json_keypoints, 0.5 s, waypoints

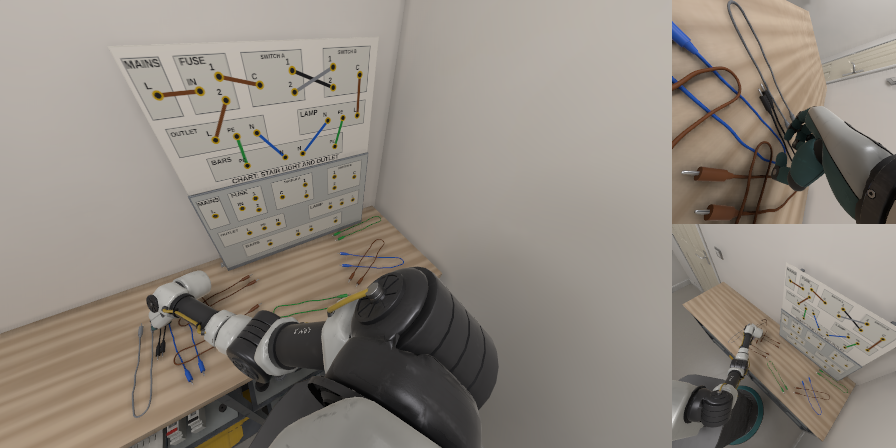R 647 -93 32, 42 -17 -89, 38 93 1, 11, tips 17 28 106, 18 66 108, 6 44 75, -10 40 66, -21 39 60. Base. Head -60 43. Camera 35 -74 750, 37 -63 -68, -86 -51 0
{"arm": {"points": [596.1, -73.3, 139.4, 640.8, -107.8, 32.4, 652.7, -78.8, 32.6], "thumb": [17.4, 28.4, 106.2], "index": [17.5, 65.6, 107.8], "middle": [6.5, 43.7, 74.5], "ring": [-9.8, 40.1, 65.9], "little": [-21.3, 39.2, 59.8]}, "base": [0.0, 0.0, 0.000], "head": [-1.039, 0.744]}

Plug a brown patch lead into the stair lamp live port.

{"arm": {"points": [539.9, -196.0, 193.4, 547.7, -220.8, 75.3, 572.4, -201.9, 77.0], "thumb": [17.5, 28.2, 106.2], "index": [17.0, 65.0, 108.1], "middle": [6.4, 43.8, 74.7], "ring": [-9.8, 40.1, 65.8], "little": [-20.8, 39.6, 60.1]}, "base": [0.0, 0.1, 0.000]}
